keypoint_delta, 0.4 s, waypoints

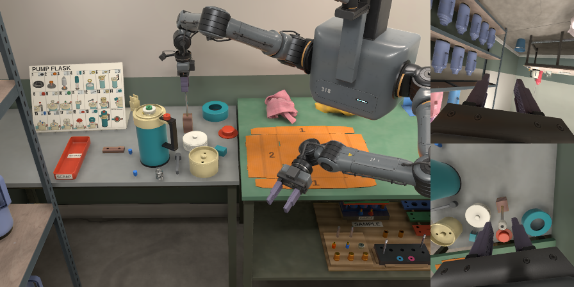R -152 911 1749, 0 100 0, 2 0 100, 38. L 167 952 1050, -57 39 -72, 78 0 -62, 49. Base. Camera 1876, -2 57 82, 100 3 0

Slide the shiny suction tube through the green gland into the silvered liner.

R500509500500500528500500472 L500500500 B500500500
